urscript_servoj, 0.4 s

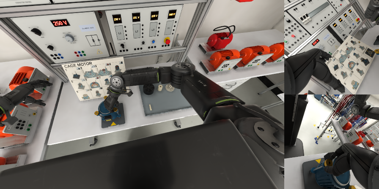R joints 68 11 -94 88 100 -60 -61, 359 107 178, 0 0 -100, -65 76 0, 11, tips 14 22 104, 13 54 105, 6 38 59, -8 35 52, -18 34 47. L joints -27 51 39 123 84 -54 -22, 430 382 337, 38 -18 -91, -82 38 -42, 81, tips 13 10 103, 18 -89 104, 3 -90 105, -11 -90 102, -24 -88 86. Torso joints 797. Base. Camera 118 -11 721, 49 -10 -87, -20 -98 0
servoj([1.1781, 0.1870, -1.6372, 1.5413, 1.7489, -1.0499, -1.0695]) # right
rq_move(221) # right
set_thumb([0.014, 0.022, 0.104]) # right
set_index([0.013, 0.054, 0.105]) # right
set_middle([0.006, 0.038, 0.059]) # right
set_ring([-0.008, 0.035, 0.052]) # right
set_little([-0.018, 0.034, 0.047]) # right
servoj([-0.4643, 0.8957, 0.6845, 2.1462, 1.4652, -0.9412, -0.3826]) # left
rq_move(0) # left
set_thumb([0.013, 0.010, 0.103]) # left
set_index([0.018, -0.089, 0.104]) # left
set_middle([0.003, -0.090, 0.105]) # left
set_ring([-0.011, -0.090, 0.102]) # left
set_little([-0.024, -0.088, 0.086]) # left
set_torso([0.797])
set_base([0.000, 0.000, 0.0000])

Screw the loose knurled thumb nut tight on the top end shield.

servoj([1.1789, 0.1874, -1.6374, 1.5424, 1.7481, -1.0497, -1.0677]) # right
rq_move(199) # right
set_thumb([0.011, 0.017, 0.105]) # right
set_index([0.017, 0.058, 0.106]) # right
set_middle([0.006, 0.037, 0.058]) # right
set_ring([-0.008, 0.034, 0.051]) # right
set_little([-0.017, 0.034, 0.048]) # right
